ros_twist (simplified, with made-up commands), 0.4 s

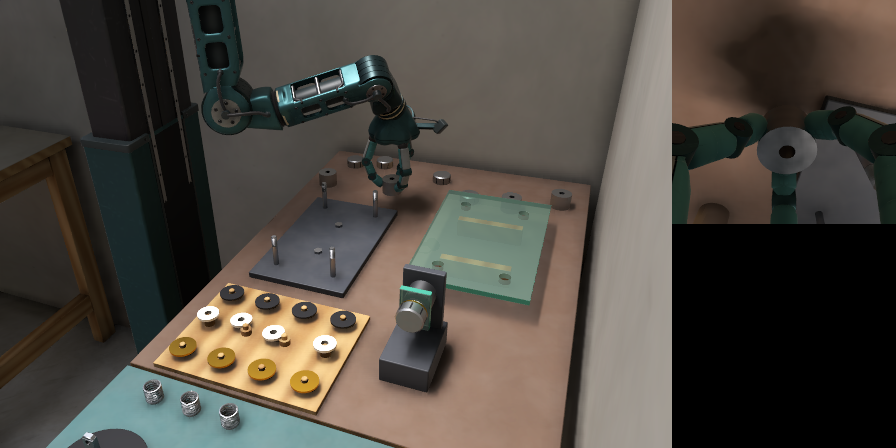R 345 169 61, 0 0 -100, -30 -95 0, 32, tips 0 -22 151, 21 12 152, -22 13 152. Base. Camera 652 -919 619, -32 80 -51, 93 36 -3

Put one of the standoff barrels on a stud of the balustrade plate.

twist: {linear: {x: -0.021, y: -0.107, z: 0.138}, angular: {x: 0.00, y: 0.01, z: -0.28}}
gripper: {position: 0.017}
thumb: {thumb_x: 0.000, thumb_y: 0.000, thumb_z: 0.000}
index: {index_x: 0.001, index_y: 0.001, index_z: 0.003}
middle: {middle_x: 0.000, middle_y: 0.000, middle_z: 0.000}
cmd_vel: {linear: {x: 0.000, y: 0.000}, angular: {z: 0.000}}
